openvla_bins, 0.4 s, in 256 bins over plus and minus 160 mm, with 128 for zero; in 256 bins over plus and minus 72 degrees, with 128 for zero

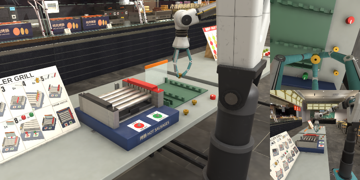R 238 -84 1270, 2 93 37, 42 33 -85, 20, tips 0 -15 199, 15 9 199, -15 9 199. Base. Camera 1326, -2 -93 -37

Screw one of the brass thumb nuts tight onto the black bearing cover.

51 126 89 127 103 119 8 128 128 128 128 128 128 128 128 128 128 128 128
